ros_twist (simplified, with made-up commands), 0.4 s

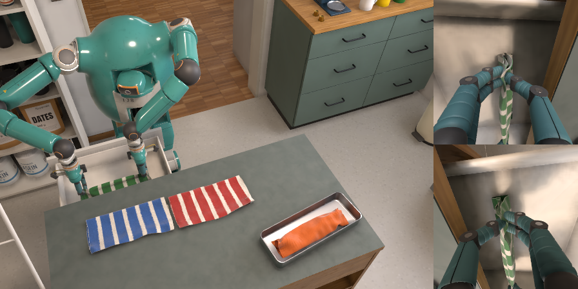R 401 -312 828, 10 0 -100, -100 2 -10, 0, tips 0 -8 144, 12 5 147, -12 5 145. L 398 -63 829, 10 0 -100, 99 -1 10, 0, tips 0 5 146, 12 -11 148, -12 -11 148. Base. Camera 1397 -86 2101, -62 21 -76, 33 94 -1

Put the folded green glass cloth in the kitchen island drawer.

right_twist: {linear: {x: -0.049, y: -0.001, z: -0.046}, angular: {x: 0.00, y: 0.00, z: 0.00}}
right_gripper: {position: 0.000}
right_thumb: {thumb_x: 0.000, thumb_y: 0.000, thumb_z: 0.000}
right_index: {index_x: 0.000, index_y: 0.000, index_z: 0.000}
right_middle: {middle_x: 0.000, middle_y: 0.000, middle_z: 0.000}
left_twist: {linear: {x: -0.050, y: 0.001, z: -0.045}, angular: {x: 0.00, y: 0.00, z: 0.00}}
left_gripper: {position: 0.000}
left_thumb: {thumb_x: 0.000, thumb_y: 0.000, thumb_z: 0.000}
left_index: {index_x: 0.000, index_y: 0.000, index_z: 0.000}
left_middle: {middle_x: 0.000, middle_y: 0.000, middle_z: 0.000}
cmd_vel: {linear: {x: 0.000, y: 0.000}, angular: {z: 0.000}}
